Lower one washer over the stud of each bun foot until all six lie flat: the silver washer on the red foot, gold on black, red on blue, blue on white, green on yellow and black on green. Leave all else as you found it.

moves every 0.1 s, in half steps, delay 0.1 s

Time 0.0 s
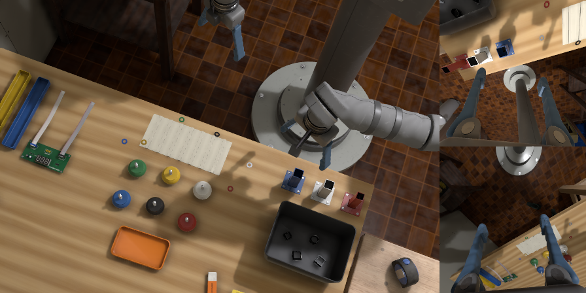C570 R517833445500600500568500426124e481779520 L570847375500600500433500574124e652794365

hold
L518488501
L548470502
L582464503
L610474506
L614488506
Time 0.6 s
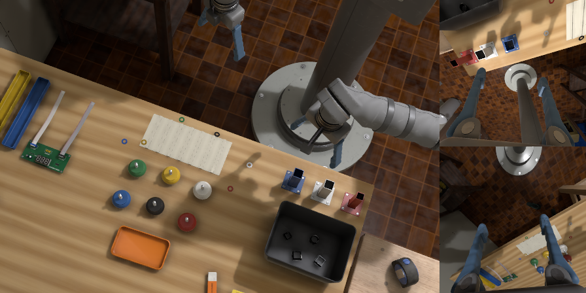C570 R517833445500600500568500426124e481779520 L581842376499600499433500574124e663790363

L604496506e600498496
L576498505
L544500504
hold
hold
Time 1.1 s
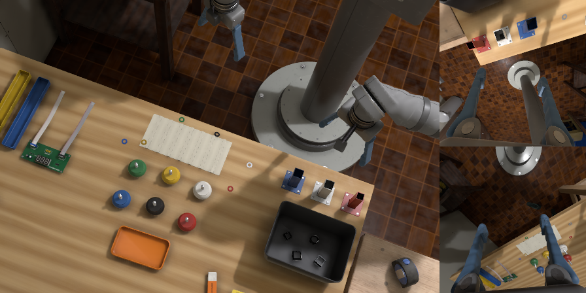C570 R517833445500600500568500426124e481779520 L595842377499600500433500574124e677790362

hold
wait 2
R502500500
R506502498500500496500
R514504493500500494500
R520504489498502490500
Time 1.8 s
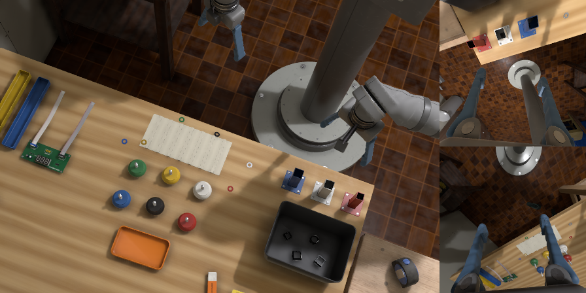C570 R517833445500600500568499426124e481779520 L595842377500600500433500574124e677790362

R529506485497502486500
R537506483497504480500e500510494
R547506478497504476500e500510492
R557506474497506470500e500514490
R567504472495508466500e500520488
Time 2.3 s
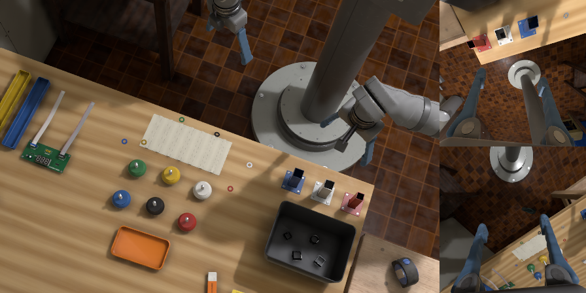C570 R524835442512599498566491425124e481781518 L595842377500600500433500574124e677790362

R575500467495510462500e502524488
R583494463494512456500e502528488
R588486457494514450500e501532486
R594478453496518444500e503536484
R598466446498522440500e503538484
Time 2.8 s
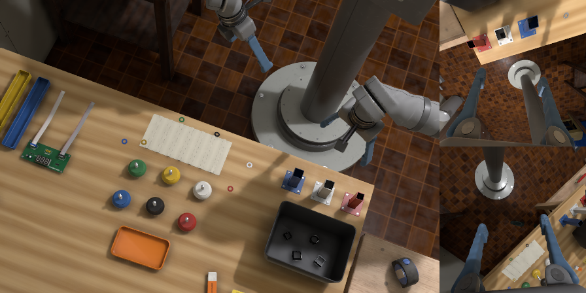C570 R540834434539592493554471421124e482787514 L595842377500600500433500574124e677790362

R600456440500526434500e505542484
R598442434501532430500e505546484
R591430429505536424500e507550486
R581416419509540418500e510554488
R565404410513544413500e512558488
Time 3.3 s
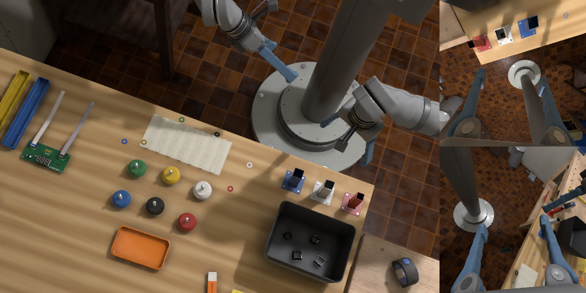C570 R560824422574565483520455413124e483795510 L595842377500600500433500574124e677790362

R544394400517550409500e514562489
R518388393523552405500e516564491
R490390384528556399500e518568493
R461396375532556395500e520570493
R437408368534558395500e524572491
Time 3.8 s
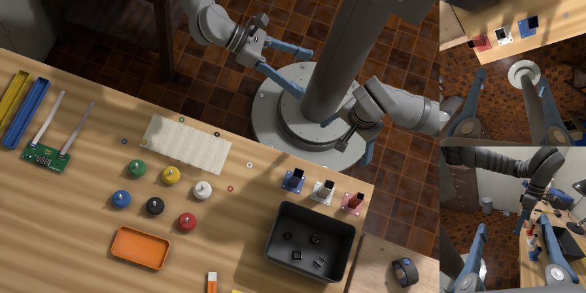C570 R566802401590516459464474410124e486807507 L595842377500600500433500574124e677790362

R423426365532558401500e527570485
R423448365529558411500e529566477
R433472370525556425500e531558467
R447498378526554439500e533552461
R462526385530552451500e534548455
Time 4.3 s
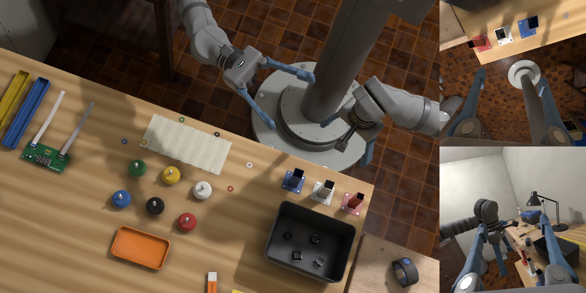C570 R553790375565477428432525431124e491818501 L595842377500600500433500574124e677790362

R474554395537550459500e536546453
R488582404545546466500e538544451
R503610418553540470500e540542450
R518634435565532474500e542538450
R530652453573524471500e540534452
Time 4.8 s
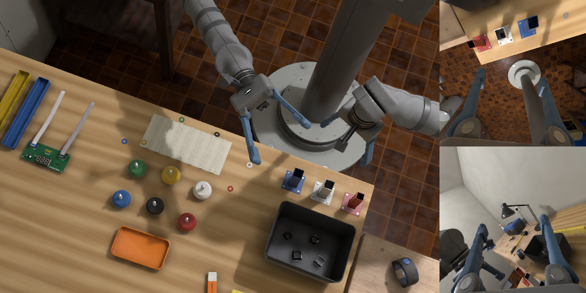C570 R549802355533487407427559466124e498826492 L595842377500600500433500574124e677790362

R537652475579518463500e536524457
R538642491582512453500e529512459
R532626505582512443500e519498463
R519608515586516437500e509482462
R499588522588526439500
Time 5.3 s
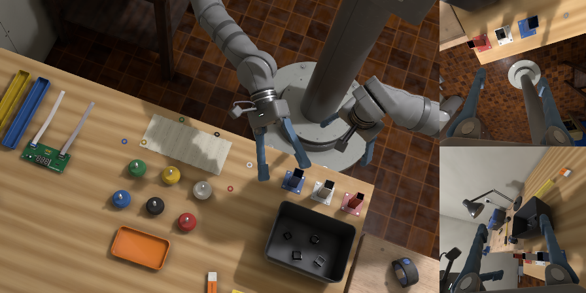C570 R555831350526529408449585513124e504829484 L595842377500600500433500574124e677790362

R473566527586536445500
R453544534582544455500
R439524538575550465500
R432506543569554475500e488424458
R430492547563556482500e491424460
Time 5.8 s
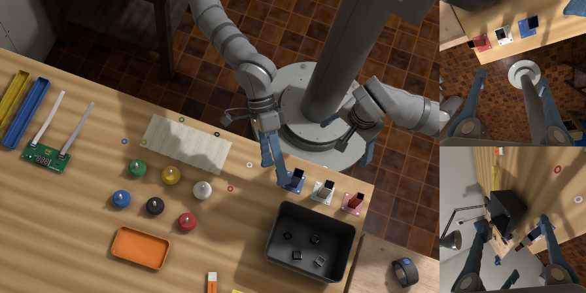C570 R548842356520568429490573567124e502818476 L595842377500600500433500574124e677790362

R430482551558556488500e493426462
R434474552552554492500e495428466
R440470556548550494500e497432470
R448470558544544496500e499440474
R458474560540538501500e503450476
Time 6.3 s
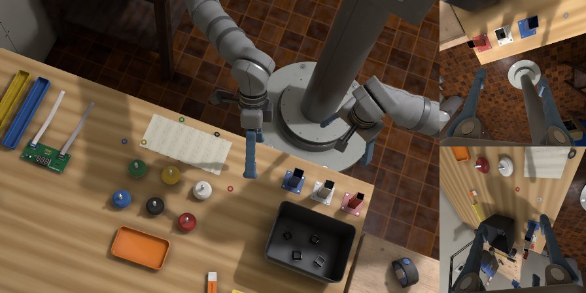C570 R535838367505589454526543586124e500804470 L595842377500600500433500574124e677790362

R470482561538530501500e505462478
R482490561536520501500e507472480
R492498558534512501500e509482482
R502504554532504501500e509490484
R508508550530500501500e511498486
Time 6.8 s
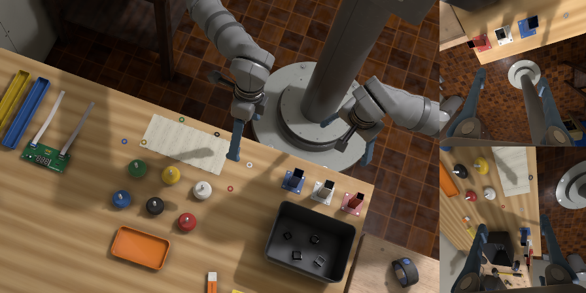C570 R530836379499597477541521589124e501799467 L595842377500600500433500574124e677790362

R508508546526496499500e512500488
R507508540524494499500e510502490
R507508536520494499500e508504492
R507506528516494499500e508504492
R505504524514496499500e506504494
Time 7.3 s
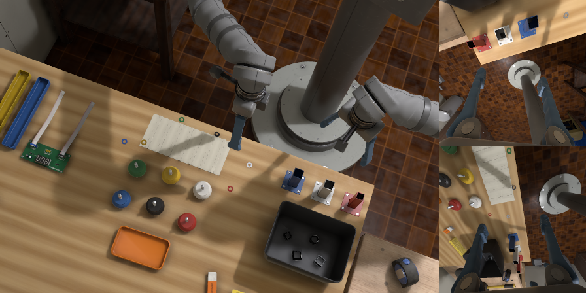C570 R532837388500600493539506592124e503800465 L595842377500600500433500574124e677790362

R503504518510496500500e506502494
R502502512508496500500e504500496
R502502508e502500498
Re502500498
R500500502
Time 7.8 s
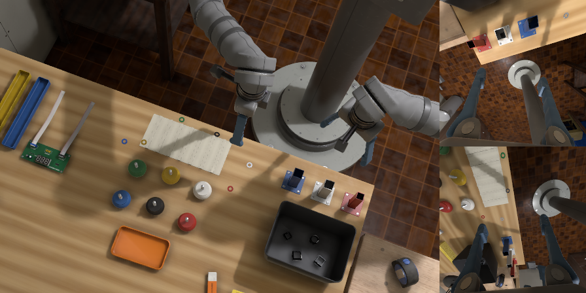C570 R532838391500600499536501593124e503800464 L595842377500600500433500574124e677790362

hold
hold
R511528472502500500460e519506479
R524556443502500500460e545524458
R537582417502500500460 L500500498
R541594408
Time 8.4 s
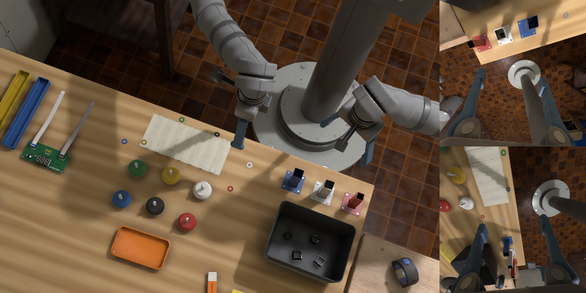C570 R534842386500600501536499593120e509803459 L595842377500600500433500574124e677790362

R537606415498500502460
R531616431496500502460
R520612455496500502460
R511596478496500502460
R504564490496500502460
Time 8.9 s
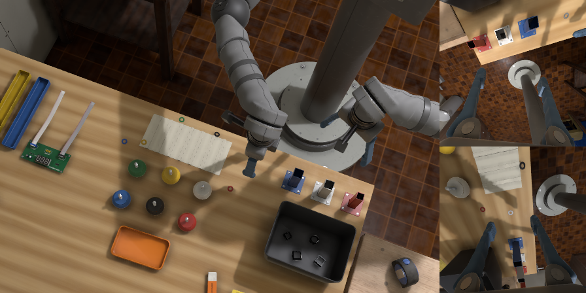C570 R540863371500600502536498593075e524815451 L595842376500600500433500574124e677790362

R502534496498500500460
R500514498498500500468
hold
hold
hold
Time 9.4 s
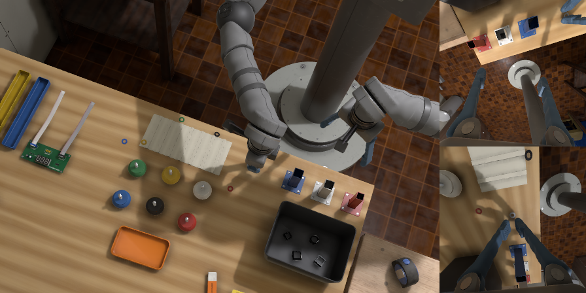C570 R541870370500600501536499593011e525817451 L595842376500600500433500574124e677790362

hold
R486510507
R474520509
R474528509 L498500498
R484528505
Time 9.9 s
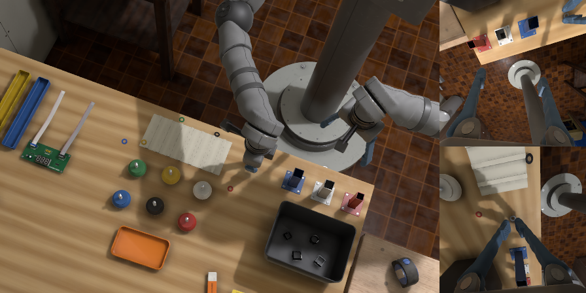C570 R538872372500600500536500593011e524819453 L595842376500600500433500574124e677790362

R494524502
R498522502
hold
hold
hold
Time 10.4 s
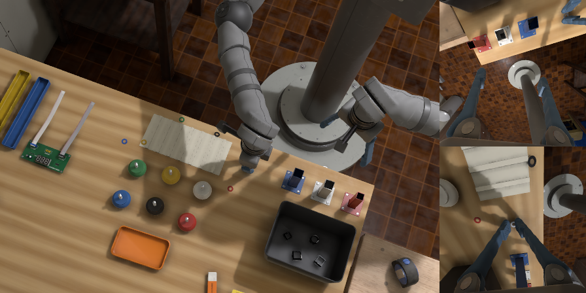C570 R537875372500600500536500593011e524820454 L595842376500600500433500574124e676790362

R500508502
hold
R502508504
R502508506
R502508506
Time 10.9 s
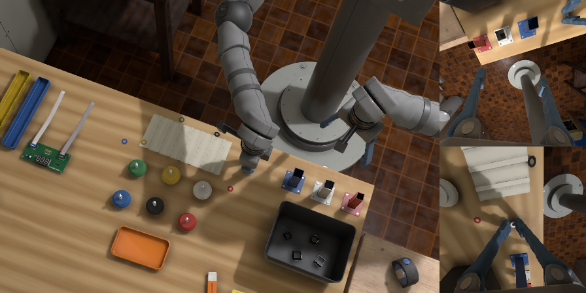C570 R537875372500600500536500593011e524820454 L595842376500600500433500574124e676790362

R502508506
hold
hold
hold
R500506504500500500494
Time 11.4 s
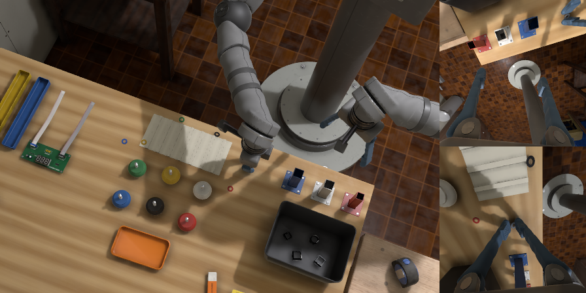C570 R537875372500600500536500593012e524821454 L595842376500600500433500574124e676790362

R500506504502500500494
R500506504502500500494
hold
hold
hold
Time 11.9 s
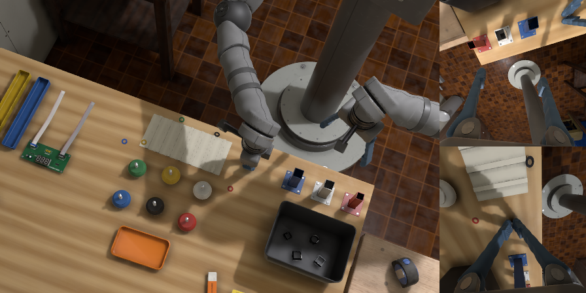C570 R537876373500600500536500593001e524821454 L595842376500600500433500574124e676790362

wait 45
R500500500
R500498500
hold
hold
hold
hold
R490486504
R474478509
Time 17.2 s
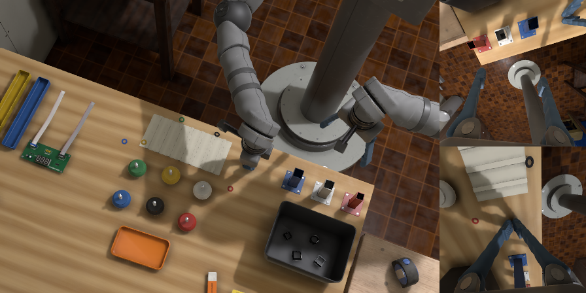C570 R537875373500600501536499593001e523821454 L595842376500600500433500574124e676790362

R441476520
R415486531e457500536
R401494536
R409502535
R433508524
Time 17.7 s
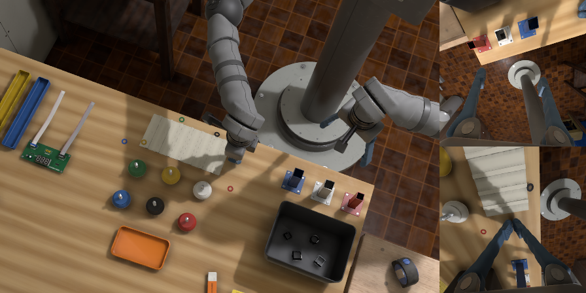C570 R524872378500600501536499593001e516820461 L595842376500600500433500574124e677790362

R457514516
R476512509
R490508504
R496504502
R500502500500500500504
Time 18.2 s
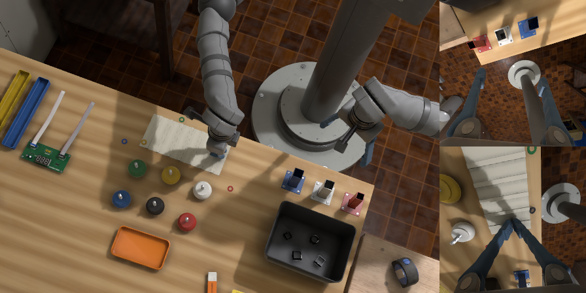C570 R517874381500600501536499593001e514821463 L595842376500600500433500574124e676790362

hold
R500500500500500500517
R500496500
R500492498498502500500
R500482496496508498500
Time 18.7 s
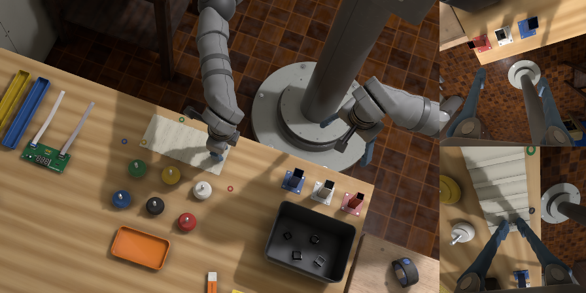C570 R517874381500600501536499593022e513821463 L595842376500600500433500574124e676790362

R500470498490516496500
R500470496482534493500
R500478496474550489500
R502484496467564485500
R502488498461572481500
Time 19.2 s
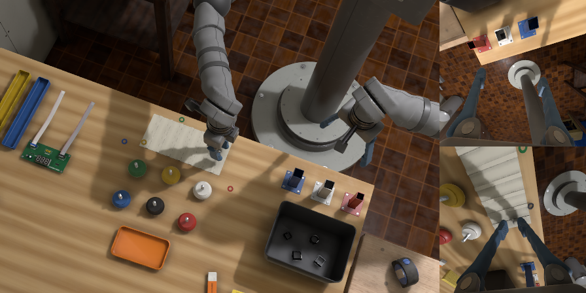C570 R517869380503599489554507584023e508823470 L595842376500600500433500574124e677790362

R500488498459576481500e477556585
R500490502457578482500e485562589
R500492502457580482500e495564586
R502496504457580480500e503566584
R502498506457580480500
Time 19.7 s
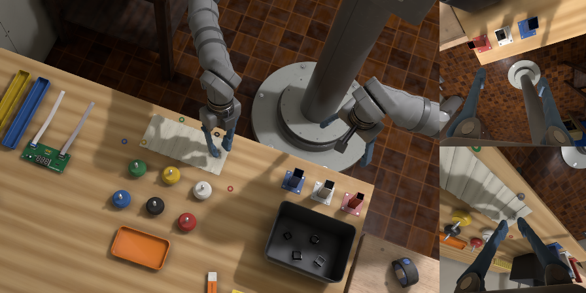C570 R517867380501592460590517540023e506834487 L595842376500600500433500574124e677790362

R500500506457580482500
R500502506457578482500
R500502506459574483500
R500502506463566485500
R500500506470554489500
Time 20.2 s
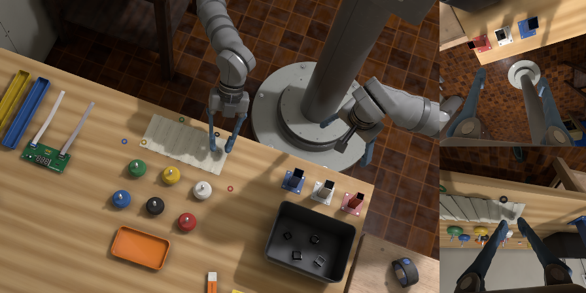C570 R517867381484577439598507484023e512847499 L595842376500600500433500574124e677790362

R500500504480536493500
hold
hold
hold
R500502500
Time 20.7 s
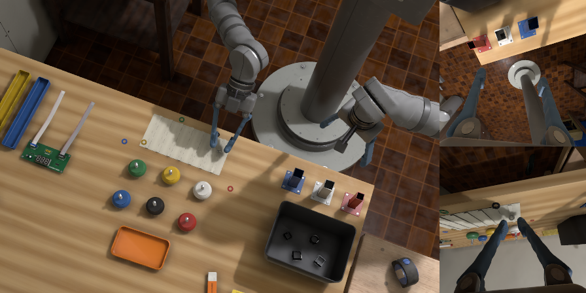C570 R517867382474571434593500464023e517852501 L595842376500600500433500574124e677790362

hold
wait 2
R496470490
R493446478
R487440464
R484458457
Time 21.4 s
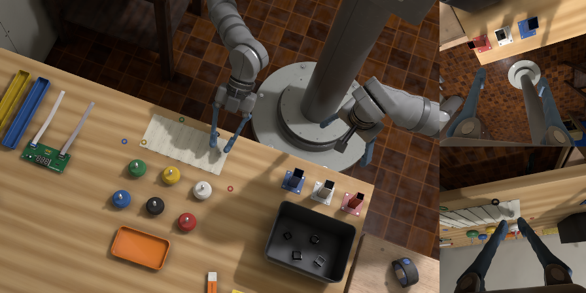C570 R516862380474571434593500464023e516850496 L595842376500600500433500574124e676790362

R485478467
hold
R498496492
hold
hold
